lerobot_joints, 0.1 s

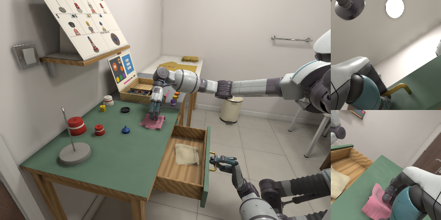R joints 97 34 -46 73 104 -83 -62, 848 -144 832, -1 23 -97, 0 97 23, 41, tips 21 28 153, 30 89 154, 6 89 155. L joints 60 33 -93 109 -113 -99 103, 507 9 719, 98 1 18, 18 -1 -98, 0, tips 20 -52 153, 26 -64 154, 6 -59 153. Torso joints 285. Base. Camera 611 691 1359, 19 -85 -49, -97 -24 3
{"right_j1.pos": 97.2, "right_j2.pos": 34.4, "right_j3.pos": -46.3, "right_j4.pos": 73.0, "right_j5.pos": 103.9, "right_j6.pos": -82.6, "right_j7.pos": -61.6, "right_grip.pos": 34, "right_thumb_x.pos": 21.4, "right_thumb_y.pos": 27.6, "right_thumb_z.pos": 152.9, "right_index_x.pos": 30.0, "right_index_y.pos": 88.6, "right_index_z.pos": 154.1, "right_middle_x.pos": 5.7, "right_middle_y.pos": 88.8, "right_middle_z.pos": 154.5, "left_j1.pos": 60.3, "left_j2.pos": 33.4, "left_j3.pos": -92.9, "left_j4.pos": 108.6, "left_j5.pos": -113.1, "left_j6.pos": -99.0, "left_j7.pos": 102.7, "left_grip.pos": 0, "left_thumb_x.pos": 19.9, "left_thumb_y.pos": -51.5, "left_thumb_z.pos": 152.5, "left_index_x.pos": 25.5, "left_index_y.pos": -64.4, "left_index_z.pos": 154.4, "left_middle_x.pos": 5.8, "left_middle_y.pos": -59.1, "left_middle_z.pos": 152.7, "t1.pos": 284.8, "forward.pos": 0.0, "left.pos": 0.0, "turn_left.pos": 0.0}

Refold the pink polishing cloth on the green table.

{"right_j1.pos": 99.8, "right_j2.pos": 34.5, "right_j3.pos": -48.0, "right_j4.pos": 75.2, "right_j5.pos": 101.2, "right_j6.pos": -84.2, "right_j7.pos": -57.6, "right_grip.pos": 35, "right_thumb_x.pos": 21.6, "right_thumb_y.pos": 27.7, "right_thumb_z.pos": 153.0, "right_index_x.pos": 29.4, "right_index_y.pos": 89.4, "right_index_z.pos": 154.0, "right_middle_x.pos": 5.8, "right_middle_y.pos": 88.7, "right_middle_z.pos": 153.9, "left_j1.pos": 60.2, "left_j2.pos": 33.5, "left_j3.pos": -93.0, "left_j4.pos": 108.7, "left_j5.pos": -113.2, "left_j6.pos": -99.0, "left_j7.pos": 102.7, "left_grip.pos": 0, "left_thumb_x.pos": 24.1, "left_thumb_y.pos": -77.0, "left_thumb_z.pos": 141.8, "left_index_x.pos": 28.5, "left_index_y.pos": -46.1, "left_index_z.pos": 146.8, "left_middle_x.pos": 6.3, "left_middle_y.pos": -53.4, "left_middle_z.pos": 149.3, "t1.pos": 284.9, "forward.pos": 0.0, "left.pos": 0.0, "turn_left.pos": 0.0}
